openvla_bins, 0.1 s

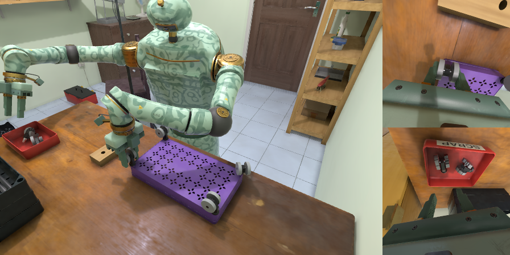R -677 -52 808, -12 99 12, 97 15 -21, 49. L -201 105 695, -2 82 57, 55 -47 69, 36. Base. Camera 549, 0 -82 -57

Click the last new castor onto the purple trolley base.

128 128 128 128 128 128 114 128 131 130 128 128 128 1 128 128 128
